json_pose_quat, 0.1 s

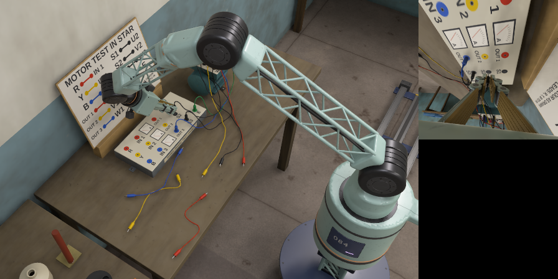R 76 -811 899, -62 16 -77, -25 -97 0, 10. Base. Camera 1029 17 2281, -51 -35 -78, -55 83 -1
{"arm": {"position": [0.076, -0.811, 0.899], "rotation": [0.041, -0.932, 0.119, 0.339], "gripper": 0.010}, "base": [0.000, 0.000, 0.000]}

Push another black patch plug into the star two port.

{"arm": {"position": [0.077, -0.810, 0.891], "rotation": [0.040, -0.932, 0.119, 0.341], "gripper": 0.000}}
